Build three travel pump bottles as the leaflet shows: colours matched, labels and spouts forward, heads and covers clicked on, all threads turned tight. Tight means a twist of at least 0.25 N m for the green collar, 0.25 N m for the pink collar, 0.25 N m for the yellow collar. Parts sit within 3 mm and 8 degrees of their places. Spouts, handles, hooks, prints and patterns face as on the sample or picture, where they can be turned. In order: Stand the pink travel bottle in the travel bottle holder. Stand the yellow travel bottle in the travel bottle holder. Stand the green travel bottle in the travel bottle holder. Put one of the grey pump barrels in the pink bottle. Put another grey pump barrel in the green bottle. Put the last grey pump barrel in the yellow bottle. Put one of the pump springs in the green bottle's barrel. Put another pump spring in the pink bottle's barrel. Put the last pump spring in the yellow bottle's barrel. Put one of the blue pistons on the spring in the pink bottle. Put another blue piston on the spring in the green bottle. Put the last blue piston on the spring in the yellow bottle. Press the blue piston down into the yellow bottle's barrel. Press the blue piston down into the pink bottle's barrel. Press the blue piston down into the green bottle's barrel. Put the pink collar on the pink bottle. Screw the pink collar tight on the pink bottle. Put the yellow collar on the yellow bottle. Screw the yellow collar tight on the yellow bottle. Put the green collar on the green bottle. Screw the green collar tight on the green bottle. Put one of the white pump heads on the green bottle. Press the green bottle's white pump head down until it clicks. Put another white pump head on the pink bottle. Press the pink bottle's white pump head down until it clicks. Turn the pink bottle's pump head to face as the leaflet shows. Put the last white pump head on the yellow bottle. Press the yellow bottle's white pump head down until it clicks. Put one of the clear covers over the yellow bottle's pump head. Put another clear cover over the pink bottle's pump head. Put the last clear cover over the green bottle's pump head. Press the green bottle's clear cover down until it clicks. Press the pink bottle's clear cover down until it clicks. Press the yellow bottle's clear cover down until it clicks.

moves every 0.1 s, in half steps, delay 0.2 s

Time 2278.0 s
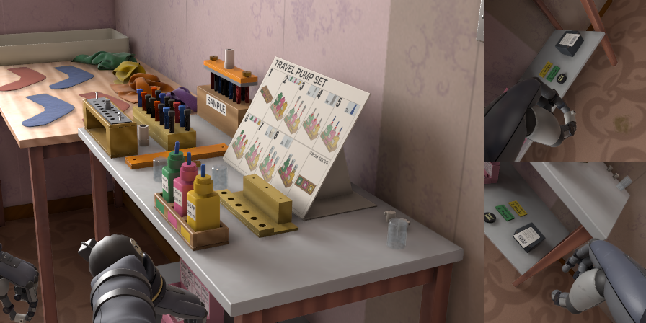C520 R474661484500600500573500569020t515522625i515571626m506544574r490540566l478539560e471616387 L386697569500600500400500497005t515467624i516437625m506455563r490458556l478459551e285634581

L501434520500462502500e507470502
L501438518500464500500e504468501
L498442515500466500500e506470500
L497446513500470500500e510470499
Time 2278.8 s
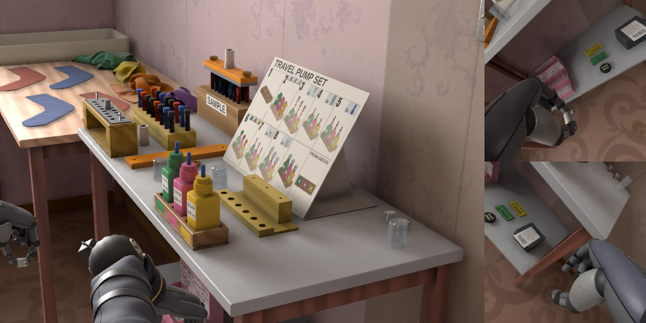C520 R475661484500600500573500569020t515522625i515571626m506544574r490540566l478539560e471616387 L386670577500600500416500445005t516467624i515437625m506455563r490457556l478459551e286621581

L497472503500486500500e508480498
L497478503500488502500e506480499
L499484502500492502500t500491497
L500492502500496500500
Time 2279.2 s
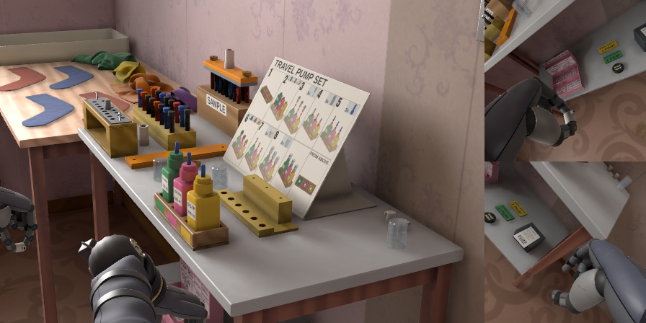C520 R475661484500600500573500569020t515522625i515571626m506544574r490540566l478539560e471616387 L385663578500600500425500434005t516467624i515437625m506455563r490457556l478459551e287616581

hold
hold
hold
hold
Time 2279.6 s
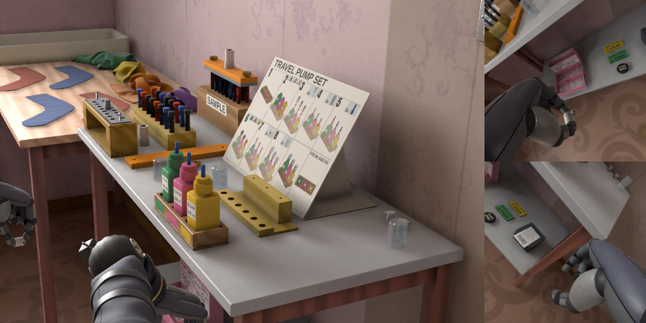C520 R474661484500600500573500569020t515522625i515571626m506544574r490540566l478539560e471616387 L385661579499600500427500431005t516467624i515437625m506455563r490457556l478459551e288614580

R500496500 L500496500
R500488500e500490500 L500488500e500488500
R500480500e500478500 L500478500e500476500
R500472500e500470500 L500472498e500468500
R500464500e500466500 L500466498e500464500
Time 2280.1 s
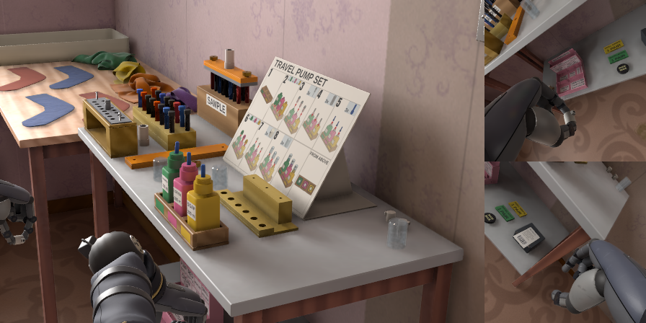C520 R475659484500600500573500569020t515522625i515571626m506544574r490540566l478539560e471615387 L385659579499600500427500431005t516467624i515437625m506455563r490457556l478459551e288613580

R500456500e500460500 L500458500e500460500
R500450500e500456500 L500450500e500458500
R500450500e500456500 L500448500e500456500
R500454500e500456500 L500452500e500456500
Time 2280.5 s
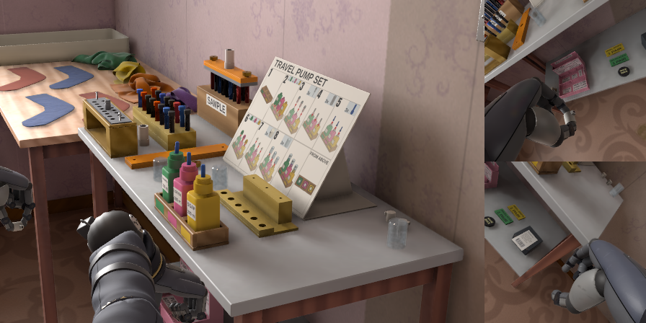C520 R475651484500600500573500569020t515522625i515571626m506544574r490540566l478539560e471608387 L385650579499600500427500431005t516467624i515437625m506455563r490457556l478459551e288605580

R500458500e500458500 L500458500e500458500
R500460500e500460500 L500460500e500460500
R500460500e500460500 L500460500e500460500
R500460500e500460500 L500460500e500460500
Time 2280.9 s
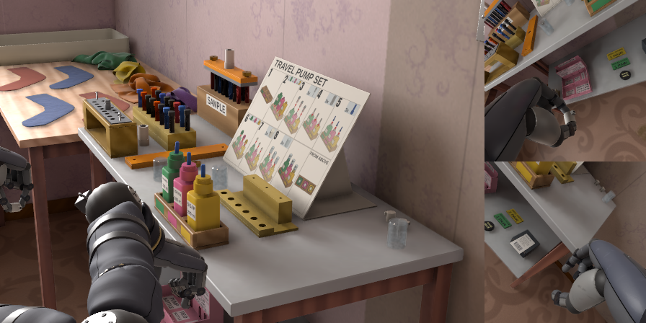C520 R475640484500600500573500569020t515522625i515571626m506544574r490540566l478539560e471596387 L385639579499600500427500431005t516467624i515437625m506455563r490457556l478459551e288594580

R500462500e500460500 L500462500e500460500
R500460500e500460500 L500460500t500491498i502511497e500460500
R498460500e500460500 L500460498e500460500
R498460500e500460500 L500462498e500460500
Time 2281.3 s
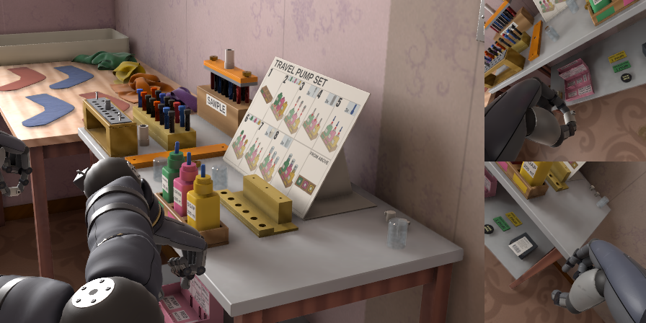C520 R475632484500600500573500569020t515522625i515571626m506544574r490540566l478539560e471589388 L385632579499600500427500431005t516467624i515437625m506455563r490457556l478459551e288587580

R500462500e500462500 L500462500e500462500
R500462500e500462500 L500460500e500462500
R500462500e500462500 L500462500e500462500
R500462500e500462500 L500462500e500462500
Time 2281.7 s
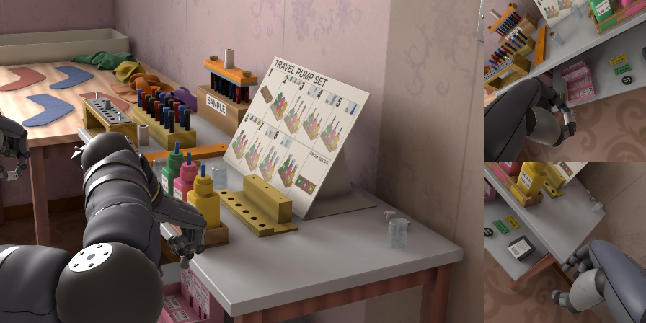C520 R474624484500600500573500569020t515522625i515571626m506544574r490540566l478539560e471581388 L385623579499600500427500431006t515467624i516438625m506455563r490457556l478459551e288579580

R500466500e500464500 L498466500e500464500
R500462500e500462500 L500462500e500462500
R500460498e500462498 L500460500e500462500
R500462498e500462500 L500460500e500460500
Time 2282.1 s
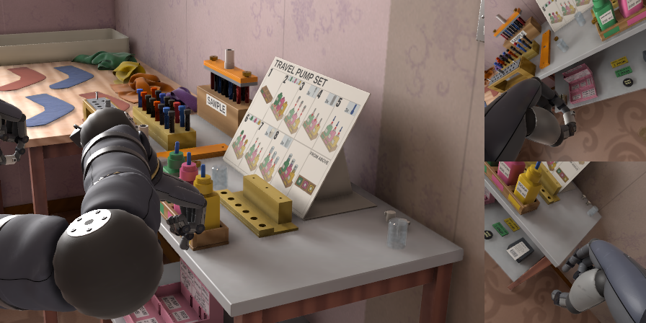C520 R474616484500600499573500569020t515522625i515571626m506544574r490540566l478539560e471572388 L385615579499600500427500431005t515467624i516438625m506455563r490457556l478459551e288571580

R500462500e500460500 L500462500e500460500
R500460500e500460500 L500460500e500460500
R500458500e500460500 L500460500e500460500
R500460500e500460500 L500460500e500460500
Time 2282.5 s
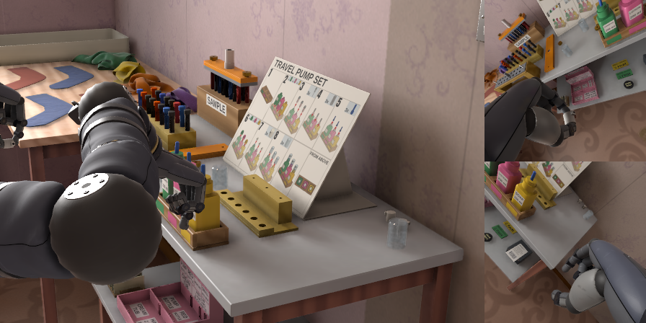C520 R474607484500600500573500569020t515522625i515571626m506544574r490540566l478539560e471564387 L385606579499600500427500431005t515467624i516438625m506455563r490457556l478459551e288562580

R500462500e500462500 L500462500e500462500
R500462500e500462500 L500462500e500462500
R500460500e500462500 L500460500e500462500
R500464500e500462500 L500462500e500462500
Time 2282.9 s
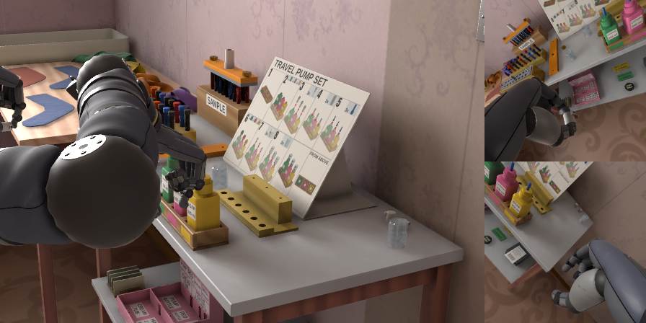C520 R474597484500600500573500569020t515522625i515571626m506544574r490540566l478539560e471553387 L385597579499600500427500431005t515467624i516438625m506455563r490457556l478459551e288551580

R500464500e500462500 L500464500e500462500
R500464500e500462500 L500466500e500462500
R500468500e500464500 L500470498e500464500
R500478500e502470500 L500478498e500470502
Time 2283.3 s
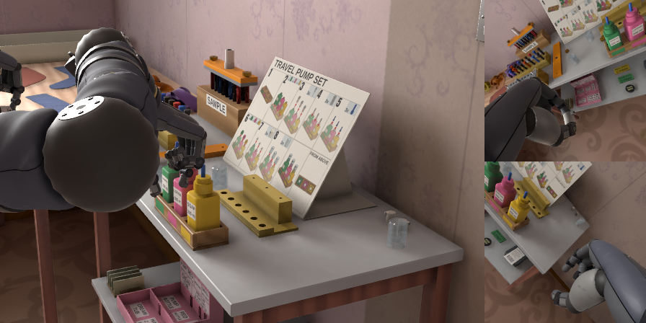C520 R475590484500600500573500569020t515522625i515571626m506544574r490540566l478539560e471547387 L385590579499600500427500431005t515467624i516438625m506455563r490457556l478459551e288545580

R500488500e502482500 L498486500e500482500
R500494500
L500498500
hold
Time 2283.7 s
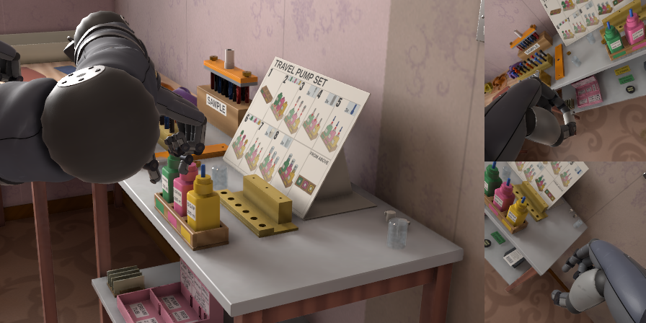C520 R475587484500600500573500569020t515522625i515571626m506544574r490540566l478539560e472541387 L385586579499600500427500431005t515467624i516438625m506455563r490457556l478459551e288539580

hold
hold
B503500500
B512500500
B524500500
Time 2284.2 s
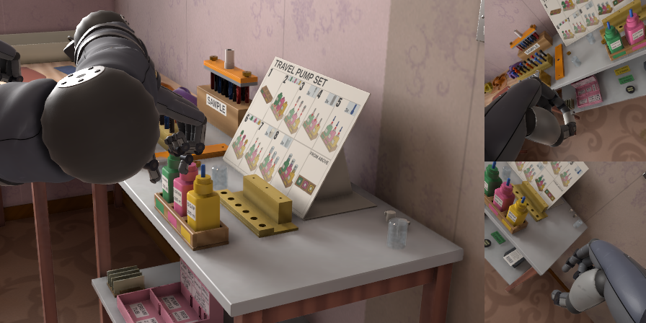C520 R475586484500600500573500569020t515522625i515571626m506544574r490540566l478539560e472541387 L385586578499600500427500431005t515467624i516438625m506455563r490457556l478459551e288539580

B536500500
B546500500
B554500500
B560500500
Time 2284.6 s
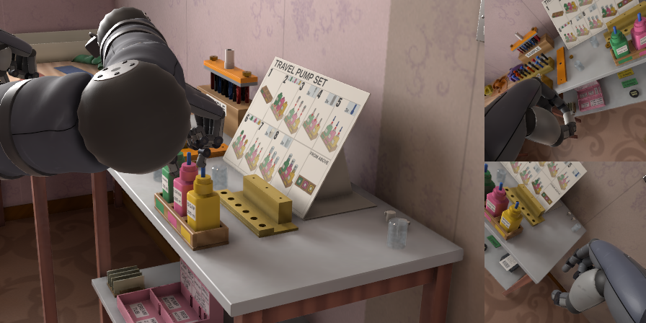C520 R483586492500600500573500569020t515522625i515571626m506544574r490540566l478539560e478541394 L393585586500600500427500431005t515467624i516438625m506455563r490457556l478459551e295539587

B563500500
B565500499
B565500499
R500500500 B562500500
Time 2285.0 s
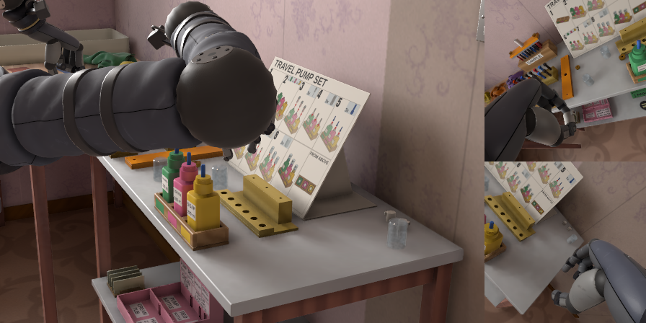C520 R502586510500600500573500569020t515522625i515571626m506544574r490540566l478539560e497541411 L413586605499600500427500431005t515467624i516438625m506455563r490457556l478459551e313539604

Lt502490497i501509497 B556500500
B549500500
B540500500
B529500500
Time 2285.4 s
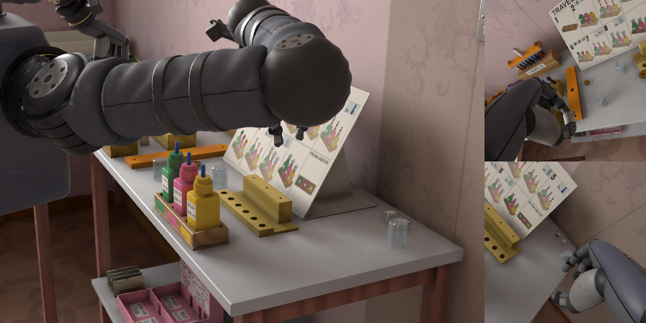C520 R521587529500600499573501569020t515522625i515571626m506544574r490540566l478539560e516541429 L432586623499600500427499431005t515467624i516438625m506455563r490457556l478459551e333539623

B517500500
hold
hold
L511510485500494500500 B500500500
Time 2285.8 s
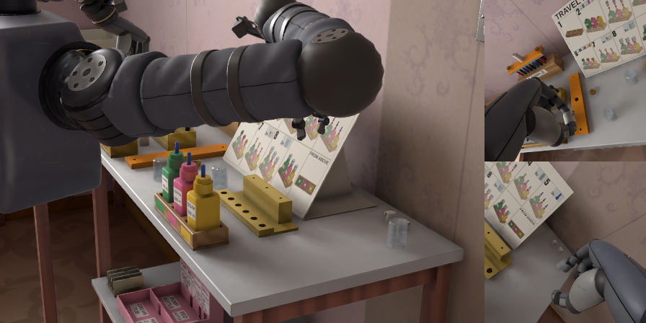C520 R529587536500600499573501569020t515522625i515571626m506544574r490540566l478539560e526541439 L440586630499600500427499431005t516467624i515438625m506455563r490457556l478459551e343539632

L530528478500488500500
L551552473500484500500
L559566465500482500500
L558574459500480500500
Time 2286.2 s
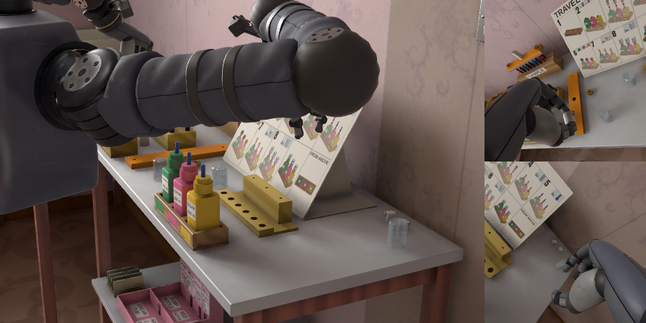C520 R529586536500600500573500569020t515522625i515571626m506544574r490540566l478539560e526541439 L444590627499600500431500427005t516467624i515438625m506455563r490457556l478459551e348536634

L554578460501480498500e628488515
L551582465501480498500e624504510
L548586469500482498500e615524506
L541592473500486498500e602542503
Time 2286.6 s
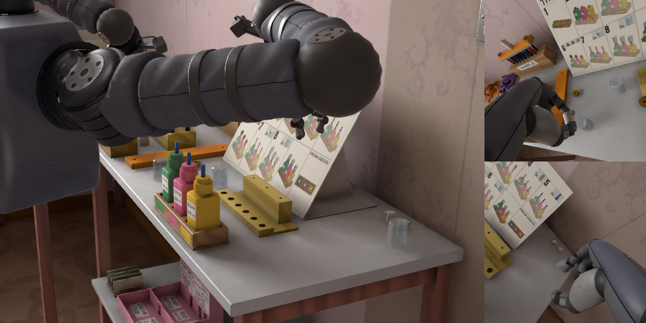C520 R529586536500600500573500569020t515522625i515571626m506544574r490540566l478539560e526541439 L456606619500600501442500418005t516467624i515438625m506455563r490457556l478459551e373532638

L532590480500488498500e586550499
L517576487e559546497
L507558494500496500500
L501550498
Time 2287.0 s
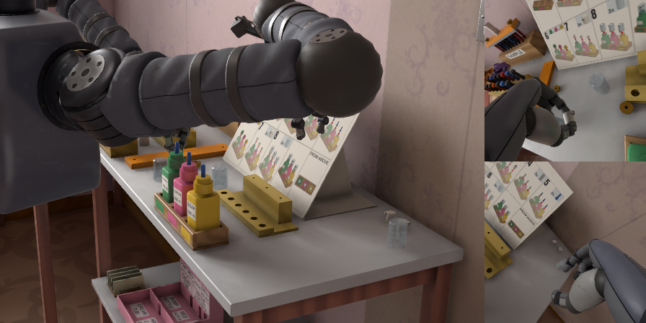C520 R529586536500600500573500569020t515522625i515571626m506544574r490540566l478539560e526541439 L464626614500600500451500413005t516467624i515438625m506455563r490457556l478459551e396539639

L500548500
L500542500
L500532500
L500522500t500491497e495530505
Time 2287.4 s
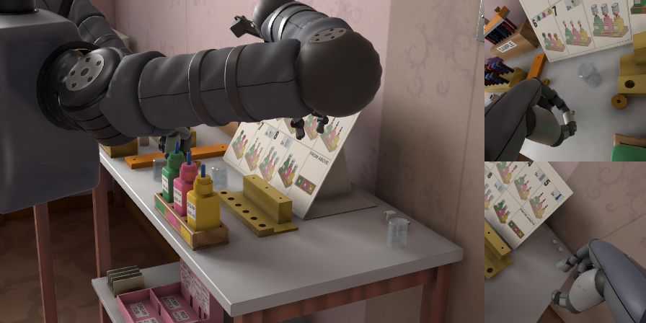C520 R529586536500600500573500569020t515522625i515571626m506544574r490540566l478539560e526541439 L465637613500600500452500412005t516467624i515438625m506455563r490457556l478459551e402547639

L500512500e493530504
L498506500
hold
hold
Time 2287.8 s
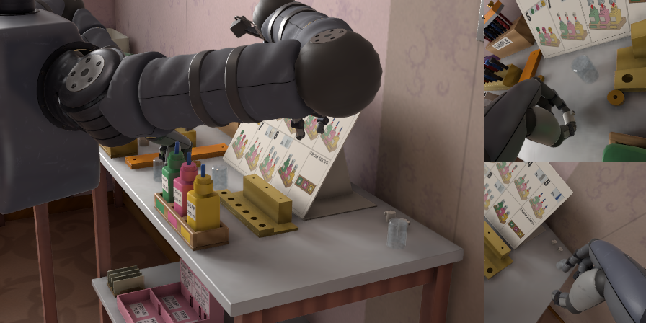C520 R529586536500600500573500569020t515522625i515571626m506544574r490540566l478539560e526541439 L465641613500600500452500412005t515467624i515438625m506455563r490457556l478459551e402553639

hold
Lt500495499i500505499
Lt501500500i500501500
Lt500502500i500499500
Lt500503500i500497500
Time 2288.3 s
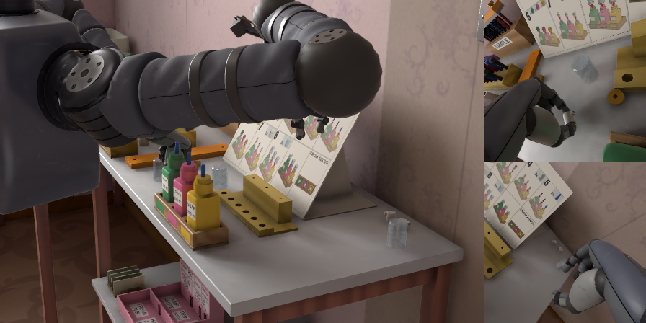C520 R529586536500600500573500569020t515522625i515571626m506544574r490540566l478539560e526541439 L465641613500600500452500412006t515468624i515437625m506455563r490457556l478459551e401554640

Lt500503500i500496500
Lt500509500i500492500m500500502r500501502l500501501
Lt500509500m500500506r500502504l501503503
Li500495500m500502507r500501503l500502505
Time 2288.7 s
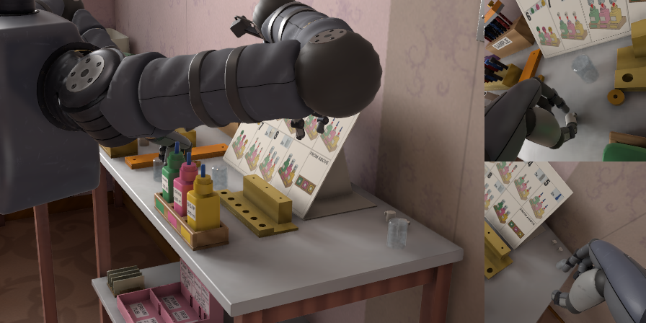C520 R529586536500600500573500569020t515522625i515571626m506544574r490540566l478539560e526541439 L465641613500600500452500412012t515471624i515433625m506455563r490457556l478459551e401554640

Lm500501507r500501506
Lm500500505l500500502
Lr500501505l501500502
Lm500500502r500500502
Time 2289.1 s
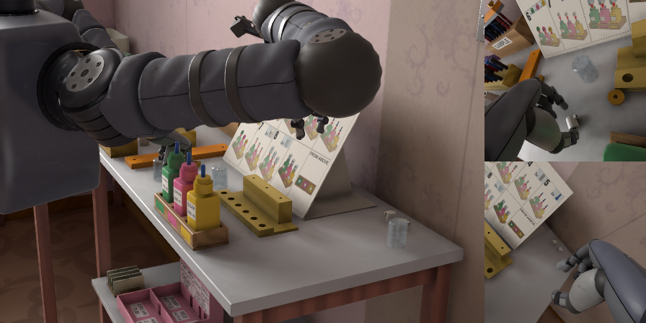C520 R529586536500600500573500569020t515522625i515571626m506544574r490540566l478539560e526541439 L465641613500600500452500412022t515479624i515427625m506457572r490459562l478461556e401554640

L500490500m500500501r500500502l501500502
L500470500l500500502
L500456500
L500454498
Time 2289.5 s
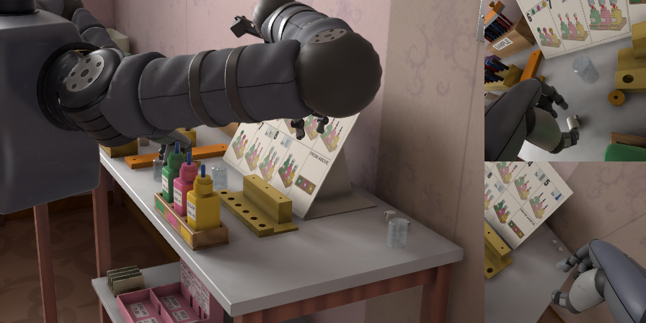C520 R529586536500600500573500569020t515522625i515571626m506544574r490540566l478539560e526541439 L465639613500600500452500412022t515479624i515427625m506457574r490460566l479461558e401553640

L500464500l500500501
L500484500
L500496500
hold
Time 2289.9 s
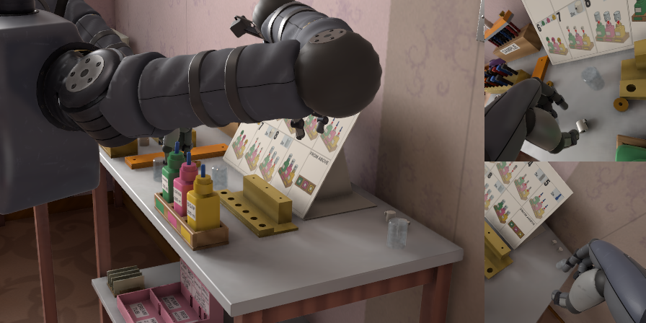C520 R529586536500600500573500569020t515522625i515571626m506544574r490540566l478539560e526541439 L465631613500600500452500412023t515479624i515427625m506457574r490460566l479461559e398549640

hold
R501482498 L500500500496514501500t500498500i500502500
R506464492500502500500 L500500502491528504500t500493499i500506499m500500498r500500498l500499498e467486506
R515446480500504500500 L500502502484542508500t500498500i500501500m500500501r499500500l500499500
R527436466500506500500 L500502502478552510500t500495499i500505499m500500499r500500499l500500499
